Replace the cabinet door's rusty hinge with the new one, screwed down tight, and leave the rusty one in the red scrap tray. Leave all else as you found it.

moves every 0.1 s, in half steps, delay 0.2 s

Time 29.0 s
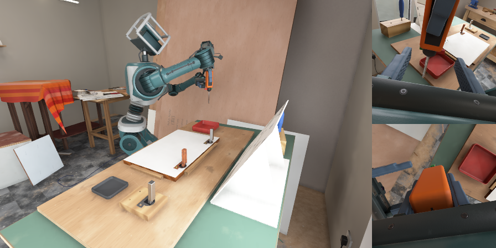C519 R539537579513599502515500401042e520501505 L535549588514522403401500485074e472568681

B451491460
B455492463
B467494473
B484497486
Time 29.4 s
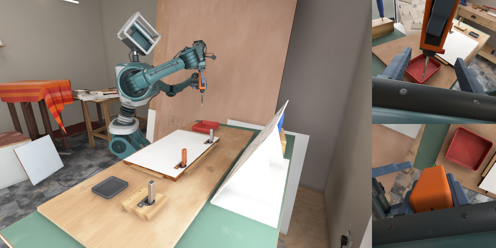C519 R524537563513599501506500400042e500501492 L521548573505522403400500494074e467568672

B496497494
B497492493
B491485486
B485478478
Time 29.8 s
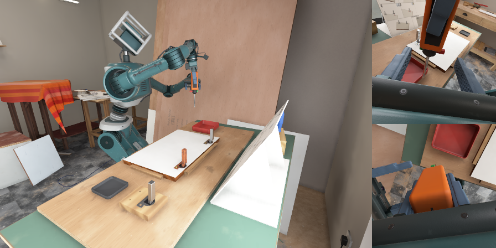C519 R514537555513599500500500400042e487501485 L512548565500522402400500500074e464568667

B481473472
B478470468
B477468466
B477468467
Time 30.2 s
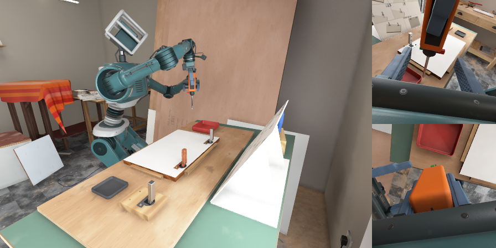C519 R507537536513599499493500400042e472501466 L505548547493522403400500507074e465568649

B479471470
B482475473
B486480478
B491486485
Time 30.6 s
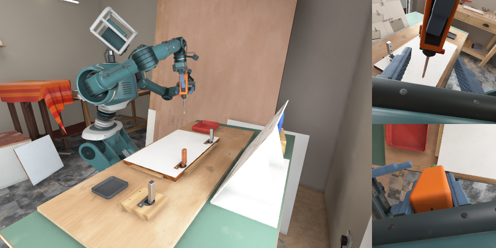C519 R494537513513599498483500401042e454501448 L493548523484522404401500517074e463568630

B496493493
B499497497
B500494496
B501487491
